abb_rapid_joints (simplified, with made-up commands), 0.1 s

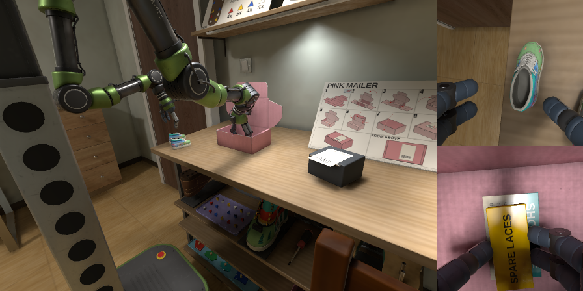R joints -10 20 62 40 -73 84, 601 -61 810, 16 0 -99, 6 -100 1, 30, tips 0 -23 145, 12 24 146, -12 24 146. L joints 6 -17 119 20 -89 83, 409 267 896, 24 37 -90, 9 -93 -36, 60, tips 0 39 145, 12 -37 146, -12 -38 146. Torso joints 714. Base. Camera -88 -705 1147, 60 72 -36, 74 -66 -9
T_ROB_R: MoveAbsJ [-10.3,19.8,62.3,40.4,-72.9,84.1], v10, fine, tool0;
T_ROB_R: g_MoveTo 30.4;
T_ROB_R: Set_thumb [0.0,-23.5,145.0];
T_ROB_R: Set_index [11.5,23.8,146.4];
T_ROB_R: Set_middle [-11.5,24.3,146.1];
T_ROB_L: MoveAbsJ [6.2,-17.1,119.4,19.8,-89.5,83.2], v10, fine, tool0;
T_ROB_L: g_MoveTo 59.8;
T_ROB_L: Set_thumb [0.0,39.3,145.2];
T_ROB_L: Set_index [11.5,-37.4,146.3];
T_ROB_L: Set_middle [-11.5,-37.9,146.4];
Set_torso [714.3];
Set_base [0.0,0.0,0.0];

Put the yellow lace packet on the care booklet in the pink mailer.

T_ROB_R: MoveAbsJ [-10.3,20.1,60.8,40.7,-71.8,83.2], v60, fine, tool0;
T_ROB_R: g_MoveTo 15.6;
T_ROB_R: Set_thumb [0.0,-16.6,143.3];
T_ROB_R: Set_index [11.5,17.3,144.6];
T_ROB_R: Set_middle [-11.5,17.8,144.4];
T_ROB_L: g_MoveTo 60.7;
T_ROB_L: Set_thumb [0.0,40.0,145.4];
T_ROB_L: Set_index [11.5,-37.8,146.1];
T_ROB_L: Set_middle [-11.5,-38.6,146.3];
